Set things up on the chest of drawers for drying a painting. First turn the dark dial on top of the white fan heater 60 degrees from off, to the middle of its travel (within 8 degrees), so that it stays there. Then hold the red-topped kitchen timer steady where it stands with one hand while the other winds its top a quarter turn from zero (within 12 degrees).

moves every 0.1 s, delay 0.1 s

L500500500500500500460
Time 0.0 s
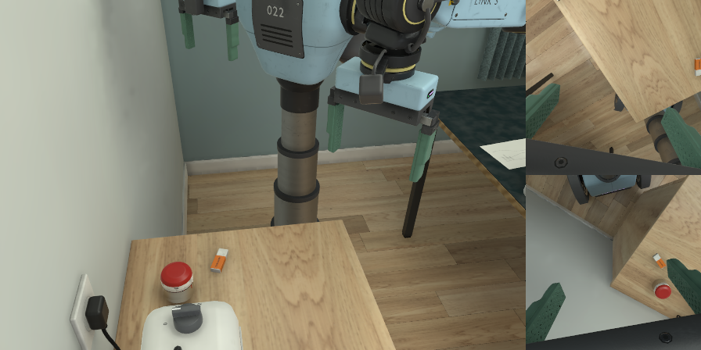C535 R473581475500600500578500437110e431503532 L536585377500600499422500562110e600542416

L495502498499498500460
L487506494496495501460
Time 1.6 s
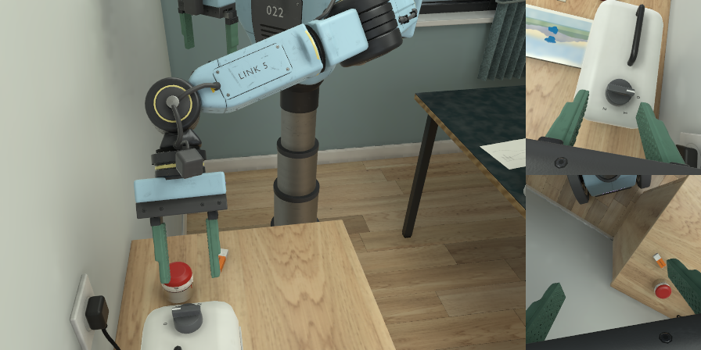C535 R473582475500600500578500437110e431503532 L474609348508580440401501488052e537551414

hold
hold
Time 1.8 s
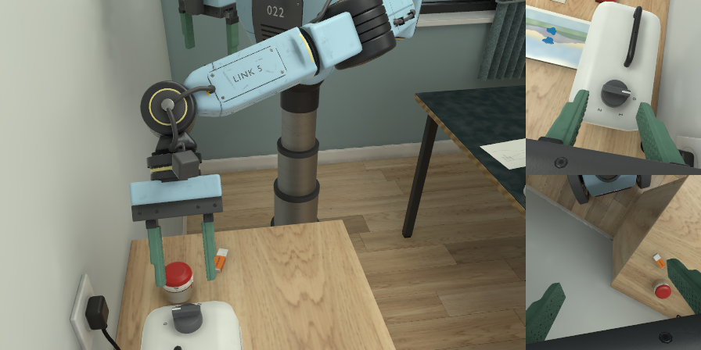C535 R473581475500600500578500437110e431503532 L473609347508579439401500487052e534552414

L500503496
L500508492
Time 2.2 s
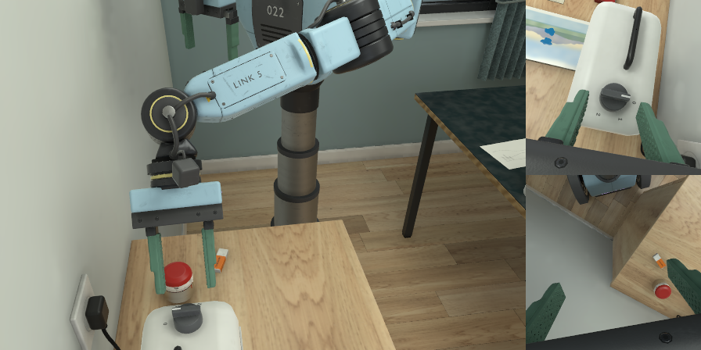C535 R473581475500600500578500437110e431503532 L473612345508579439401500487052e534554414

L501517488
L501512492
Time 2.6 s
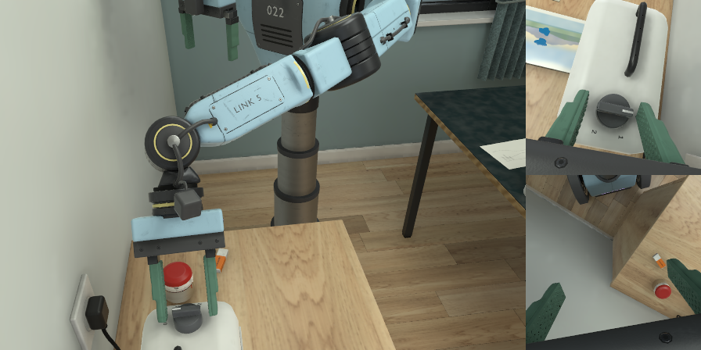C535 R473581475500600500578500437110e431503532 L474618340508579439401500487052e530560415

hold
L500501500500500500472
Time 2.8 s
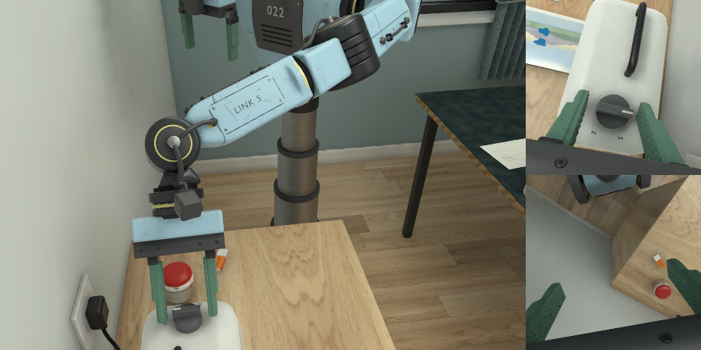C535 R473581475500600500578500437110e431503532 L474618340508579439401500487052e530561416

hold
hold
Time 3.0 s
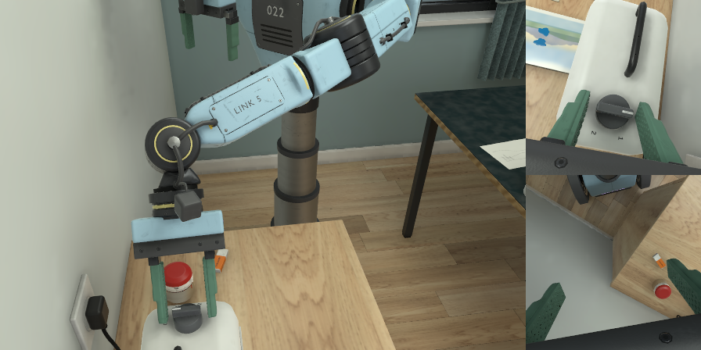C535 R473581475500600500578500437110e431503532 L474618340508579439401500487043e530561416

hold
hold
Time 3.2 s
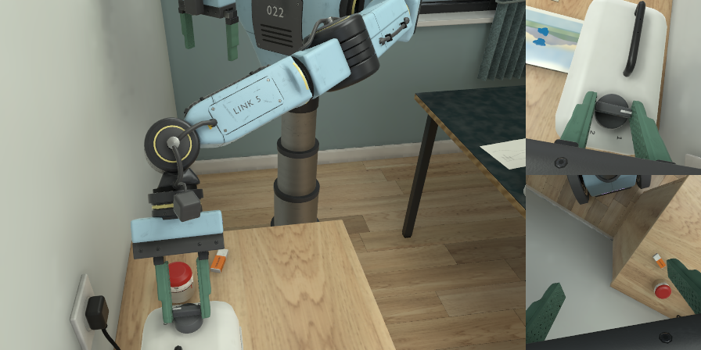C535 R473582475500600500578500437110e431503532 L473618340508579439401500487036e530561416

hold
L501500500500504500500
L501500500500508500500
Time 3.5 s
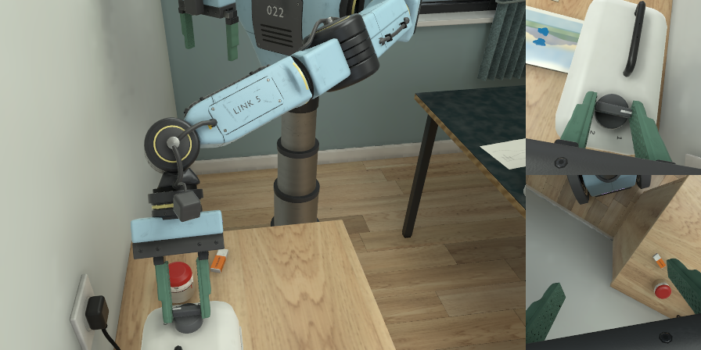C535 R473581475500600500578500437110e431503532 L473618340508579439401500487036e530561416

L501500500500512500500
L500500500500516500500
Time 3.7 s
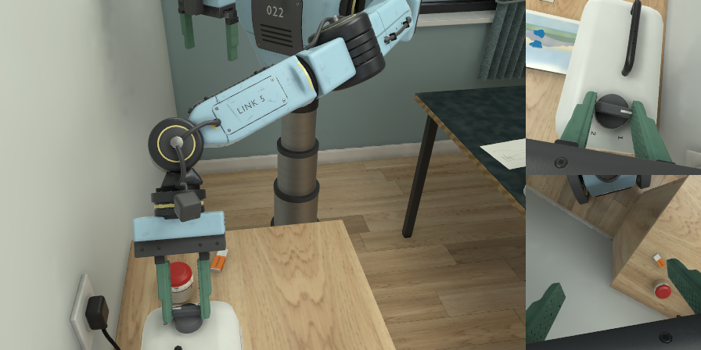C535 R473582475500600500578500437110e431503532 L473618340503579438400500496036e535559413

L500500500500517500500e521491492
L500500500500517500500
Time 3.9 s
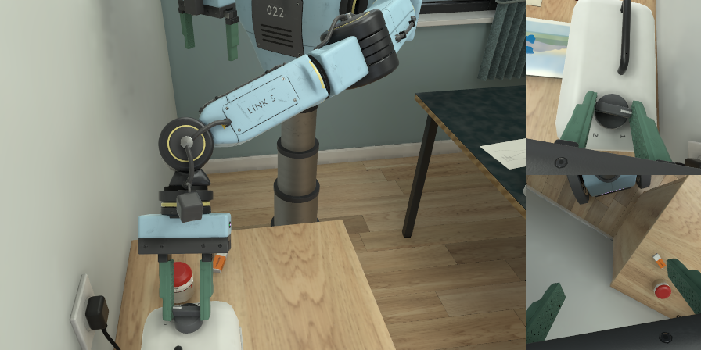C535 R473582475500600500578500437110e431503532 L473618340497579438400500505036e537558412

L500500500500517500500
L500500500500517500500
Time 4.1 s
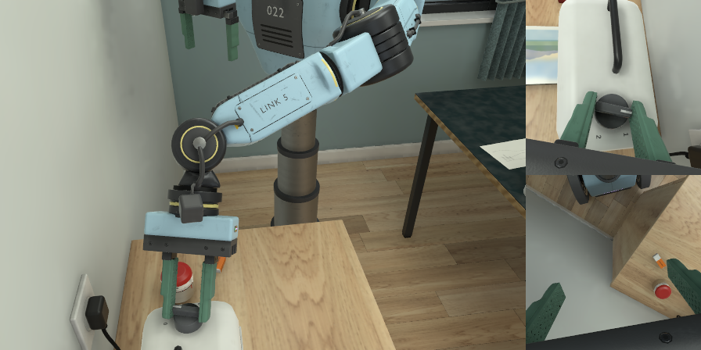C535 R473582475500600500578500437110e431503532 L473618340487578439402500521036e544556410

L500500500501517500500
L500500500501517500500
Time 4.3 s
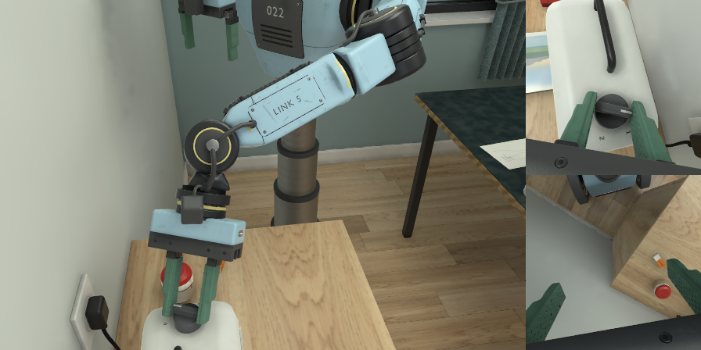C535 R473581475500600500578500437110e431503532 L473618340481578441405500530036e546556409

L500500500500518500500
L500500500500518500500
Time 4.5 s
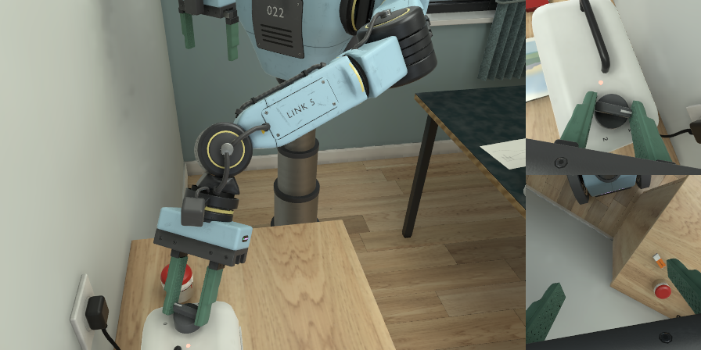C535 R473581475500600500578500437110e431503532 L472618340474578444409500542036e549557408

L500500500500517500500
L500500500500517500500
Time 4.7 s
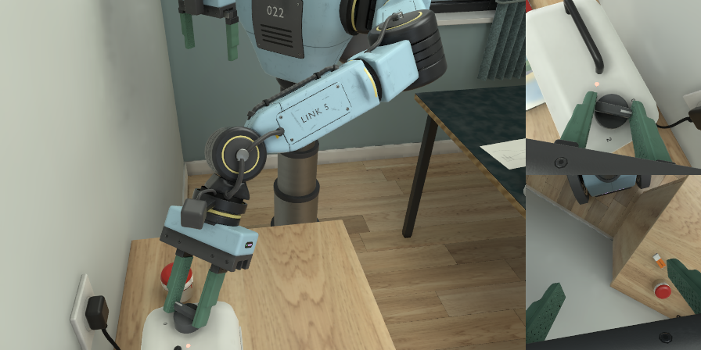C535 R473581475500600500578500437110e431503532 L472618341465578449418500557036e554559407

L500500501501517500500
L500500501501517500500e508507499
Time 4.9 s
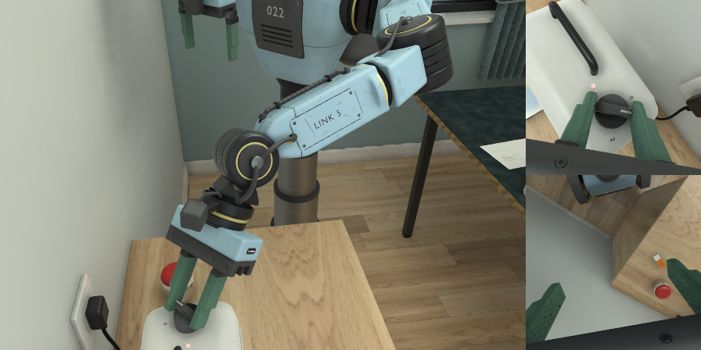C535 R473581475500600500578500437110e431503532 L472618341458578454426500567036e557560407

L500500501500514500500
L501500500500509500500
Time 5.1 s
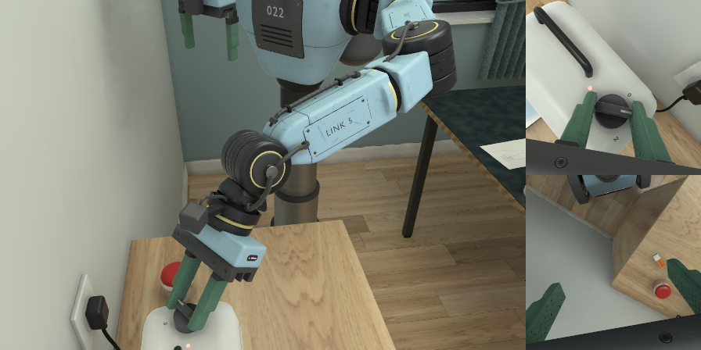C535 R473581475500600500578500437110e431503532 L472618341454578458433500574036e557561407

L501500500500505500500
hold
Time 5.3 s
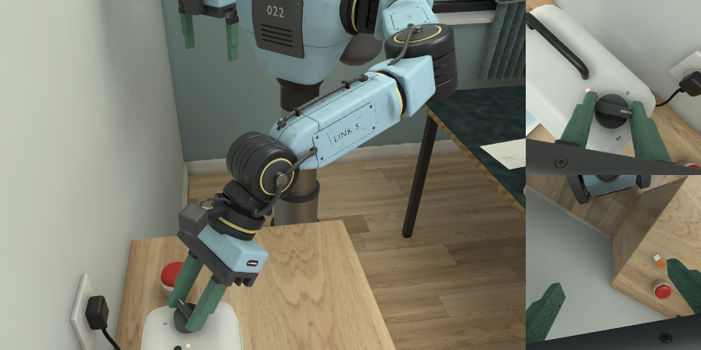C535 R473582475500600500578500437110e431503532 L472618341451578462439500580036e558563406

hold
R505506492499503498480 L501500500500500500514
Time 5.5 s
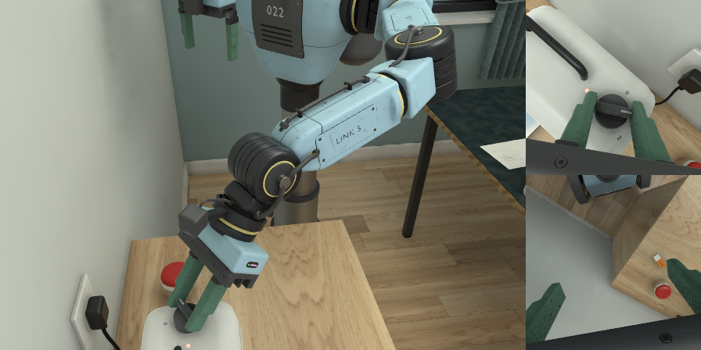C535 R473582475500600500578500437110e431503532 L472618341451578463440500580036e558563406

R511514483497507496500 L501499500
R518525472495513493500 L502494501
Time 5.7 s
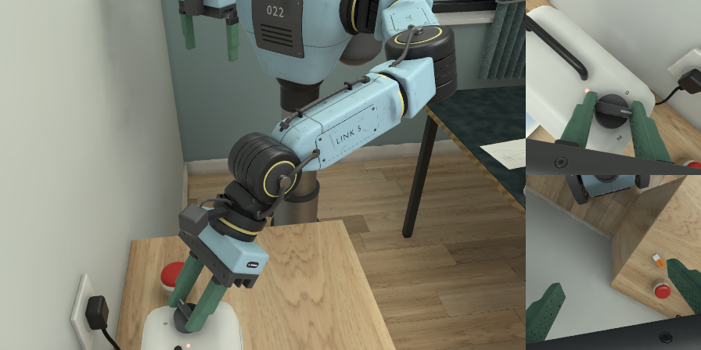C535 R474583473502600498576498435099e432504529 L472618341451578463440500580047e558563406

R521533463493519490500e510511471 L503487503
R520536461492522487500e510511472 L504479505501500499500
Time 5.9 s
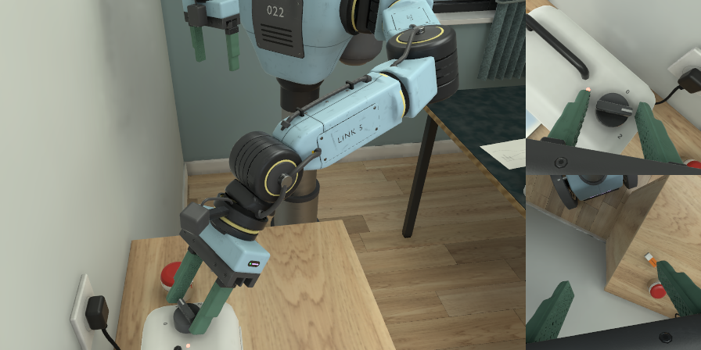C535 R479590466507600494567490427090e434507522 L473616341451578463440500580050e560561406

R517535463491523486500 L504474509501501499500
R512533467491524486500 L499480517501503497500
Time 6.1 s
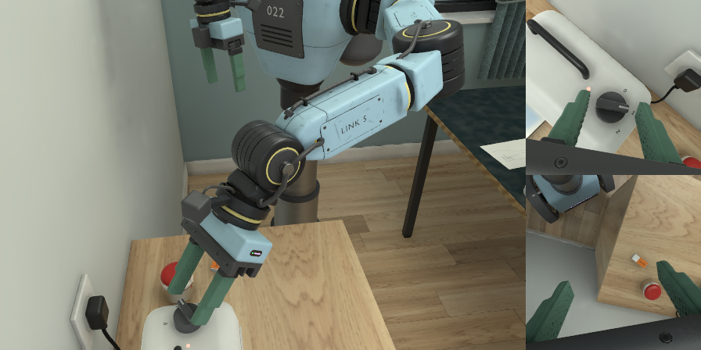C535 R482596459513598488557482420090e435508519 L473613342451579463440500580050e560559406

R509531470491524487500 L494492524502506494528
R505529471490524487500 L490500528502508493500e495490502
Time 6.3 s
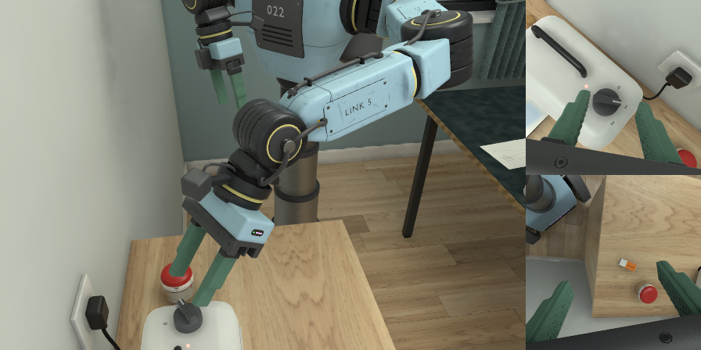C535 R485605450522595476534470411090e438511512 L473608347452581465443502582050e562556406

R503528473490524486500 L489506530503508492500
R501527476491524486500 L489509530503508492500
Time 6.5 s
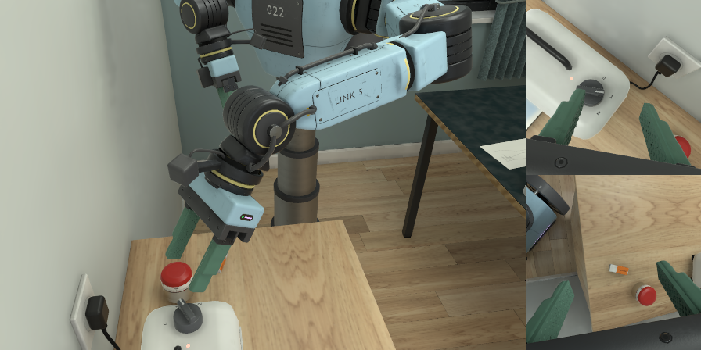C535 R486611444526590465515461409090e444511508 L471608353455584469448503585074e560554407

R499525479491524487500 L490511529503509492500
R497519482492520489500e539505482 L492511524502508493500
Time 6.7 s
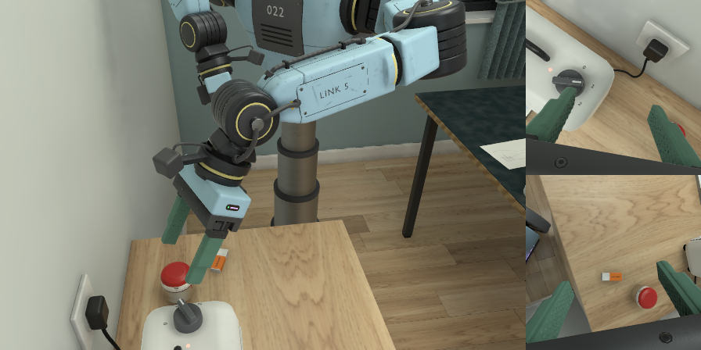C535 R486617439528585455494455411090e455511503 L469610360459587474454505589078e558554407

R496514485493516491500e509513486 L494510519502506494500
R495513487494515492500e493517488 L493509517502505495500
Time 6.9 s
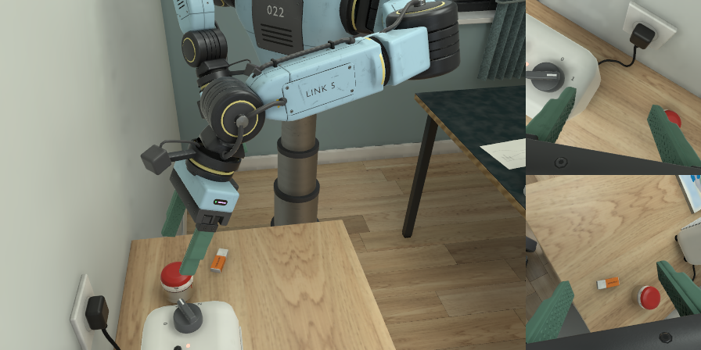C535 R486620436528581448481451415090e458513501 L467612364461589477458505591078e557554407

R493516487494517491500e488522487 L492511519502506494500
R493520484492521489500e483530484 L493516523502507493500
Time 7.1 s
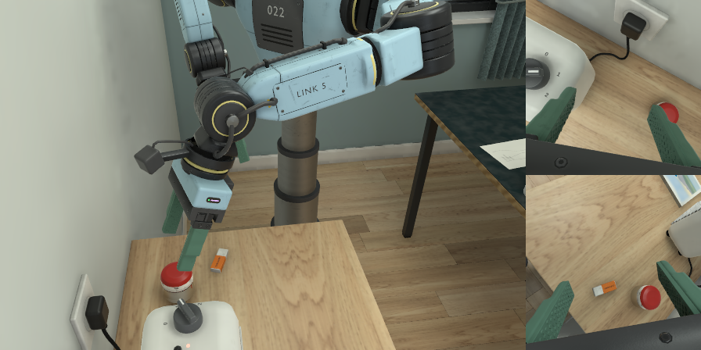C535 R485623433526577441469449420090e456516499 L466614368464591479462506592078e555554408

R492521483491524487500e477538484 L492519524502508492500
R490521484491524486500e469545487 L492520524503508492500
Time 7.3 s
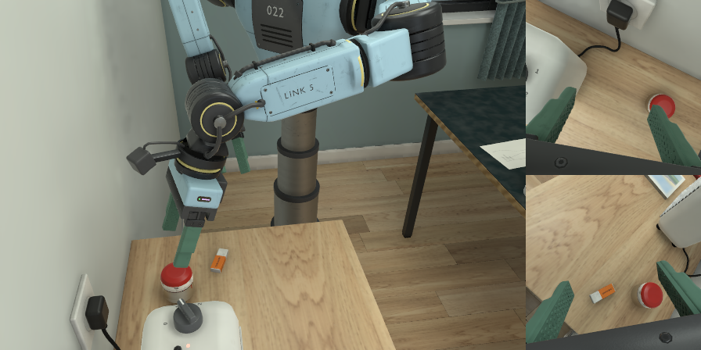C535 R484628430523571433453448429090e453523495 L464618373468593482467506594078e552555408

R489521486491524487500e462553492 L492522523503508492500
R489520486491524487500e460562497 L493523523502508493500
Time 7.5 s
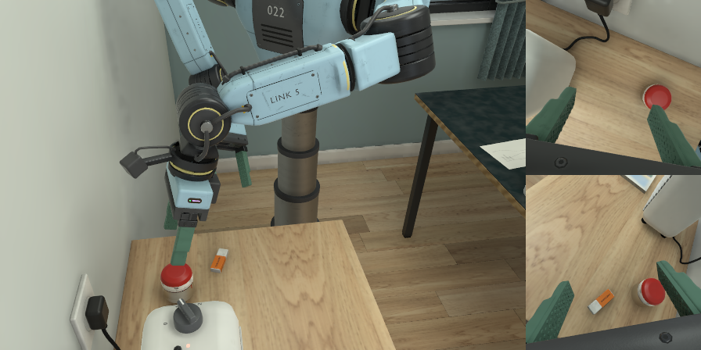C535 R481633425515562423431451447090e441539492 L462623379474596487475506597078e546557409

R488520487491524486500e464567502 L493524521502508493500
R486520487491524486500e470570507 L494525520503508493500
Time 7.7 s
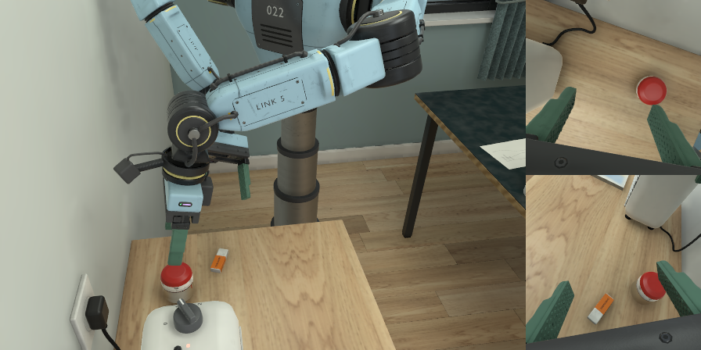C535 R478638422506556417418455464090e433553492 L461629384478597490481506598078e542559410

R485520489491524487500e478570511 L494526519502507493500
R497499499500500500500 L498498498500499500500
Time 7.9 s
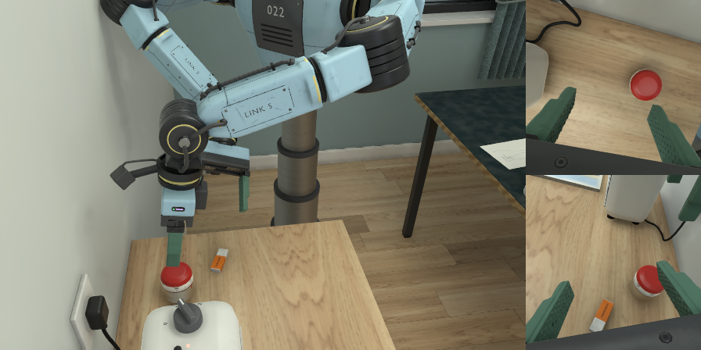C535 R477641421500552415412459475090e431558492 L460634389483598493488505599078e538562412

L500487490
hold
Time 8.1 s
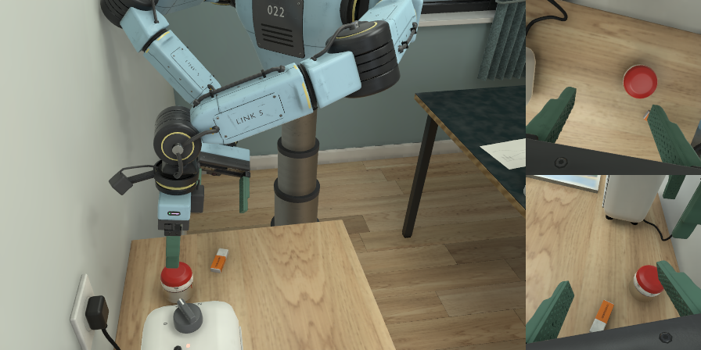C535 R477641421500552415412459475090e431558493 L460632387482598492486505599078e540560411

R499501499500500500500
hold
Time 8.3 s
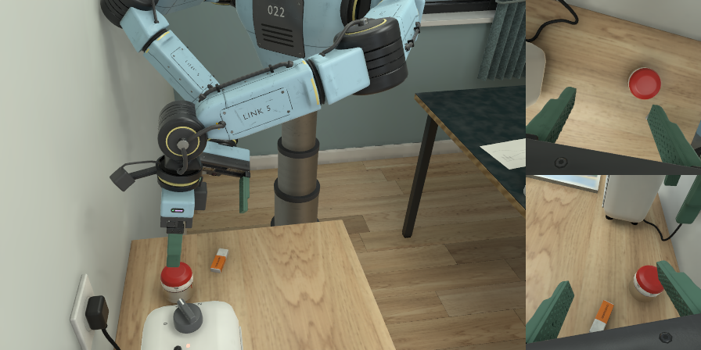C535 R477641421500552415412459475090e431558492 L460632387482598493486505599078e540561411

L499500500
R502501499499503499500e499508500 L499502501500501500500
